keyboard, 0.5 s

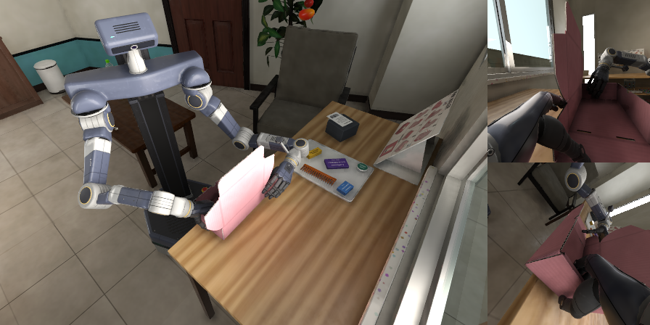R -137 817 509, 33 91 -25, 66 -3 75, 32, tips 15 24 124, 21 73 125, 4 69 126, -12 67 122, -28 69 109. L 73 802 672, -69 67 -29, 8 47 88, 96, tips 21 14 122, 21 -100 126, 4 -106 125, -13 -107 121, -28 -104 102. Base. Camera 1621, -2 70 71, 100 2 0

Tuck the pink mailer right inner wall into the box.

R> a1 r1 s1 i5 l4 x22 thumb 1 9 -2 index 0 -7 -1 middle 1 -5 -1 ring 0 -3 0 little 1 -4 0
